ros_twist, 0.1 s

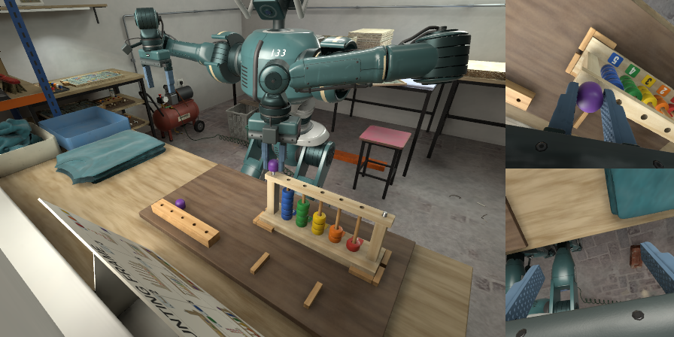R 286 -321 282, 0 0 -100, 0 -100 0, 110. L 370 217 188, 0 0 -100, -33 94 0, 27. Base. Camera 848 534 530, -66 -53 -52, -61 79 -3

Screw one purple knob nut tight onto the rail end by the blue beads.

right_twist: {linear: {x: 0.000, y: 0.000, z: 0.000}, angular: {x: 0.00, y: 0.00, z: 0.00}}
right_gripper: {position: 0.110}
left_twist: {linear: {x: 0.000, y: 0.000, z: -0.026}, angular: {x: 0.00, y: 0.00, z: 0.00}}
left_gripper: {position: 0.021}
cmd_vel: {linear: {x: 0.000, y: 0.000}, angular: {z: 0.00}}
